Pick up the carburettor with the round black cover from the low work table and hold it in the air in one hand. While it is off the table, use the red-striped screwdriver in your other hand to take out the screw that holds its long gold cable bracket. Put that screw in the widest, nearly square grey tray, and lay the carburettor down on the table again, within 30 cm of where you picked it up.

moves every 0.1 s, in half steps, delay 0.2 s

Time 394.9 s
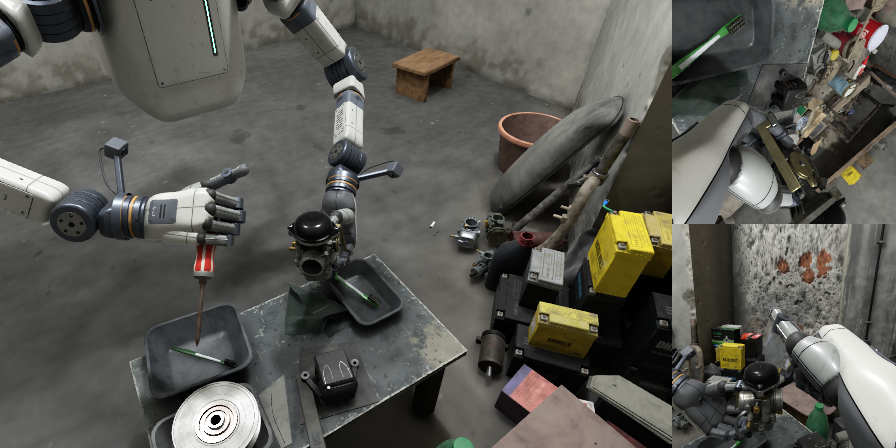C540 R461608378566561543575444464000t567594580i522542570m505541571r489537569l471545573e356558370 L492631384469478408489404527050t512487625i523431625m505414626r483416621l474427609e502595499

R478548516481470514500e532478481
R478550516479470514500
R477552514479470514500
R477550514479470514500
R478550516481470514500
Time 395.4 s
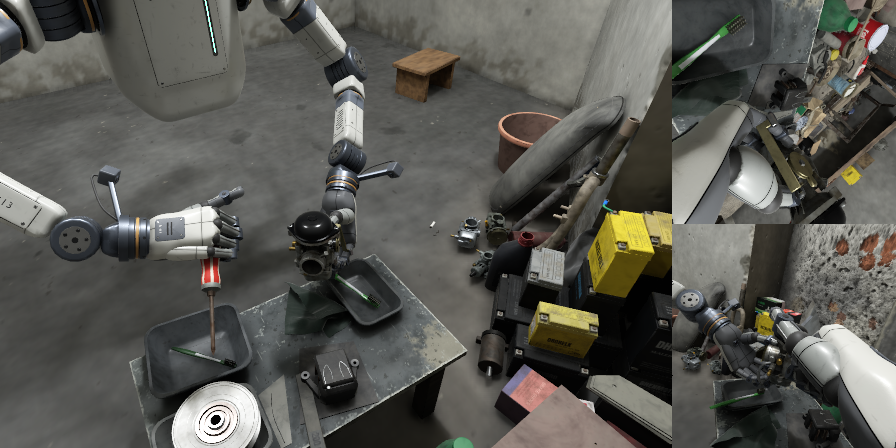C540 R454623382545577546587451497000t567594580i522542570m505541571r489537569l471545573e364554365 L492631384469478408489404527050t512487625i523431625m505414626r483416621l474427609e502595498

R478550516481472514500e525506494 L498498500498500500500
R478550516479472514500e520508496
R478552516479470514500e522508496
R482556517481470514500e535514495
R488564521481472514500
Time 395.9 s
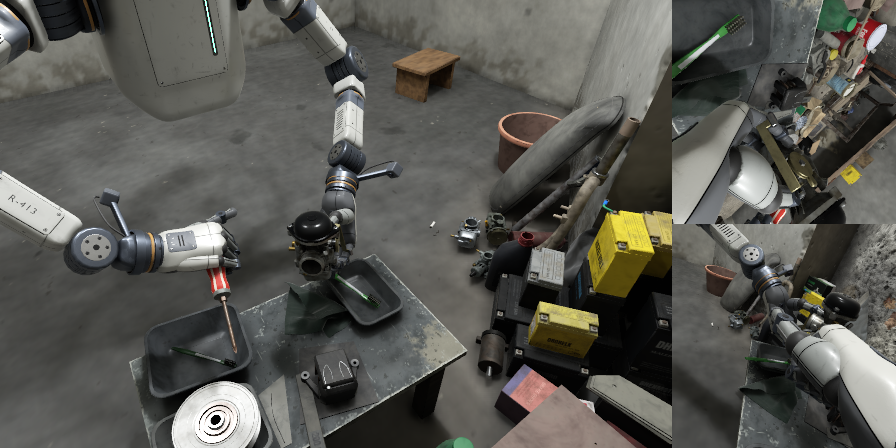C540 R447637386522589539589465530000t567594580i522542570m505541571r489537569l471545573e372555363 L492631384469477408488405527050t512487625i523431625m505414626r483416621l474427609e502595498

R506578527485480511500
R526586526491488505500
R540588528496494502500
R542582524
R534570519
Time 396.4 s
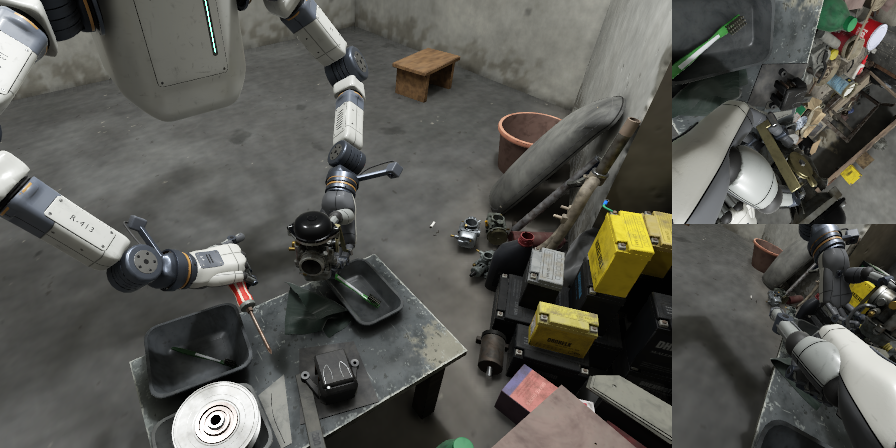C540 R449656392508594533585476547000t567594580i522542570m505541571r489537569l471545573e384563364 L492631384469478408488404527050t512487625i523431625m505414626r483416621l474427609e502595498

R523554512
R514540505
R506530503
R502516500
R500506500498500500500
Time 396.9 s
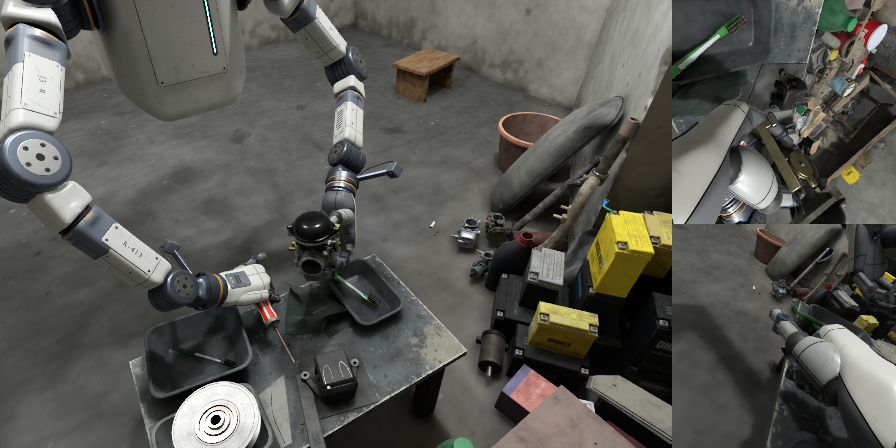C540 R456673396508594532585476547000t567594580i522542570m505541571r489537569l471545573e395580372 L492631384469478408488404527050t512487625i523431625m505414626r483416621l474427609e502595498

hold
hold
hold
R500498500
R502506502 L500496498500500500500
R502518504 L500496500
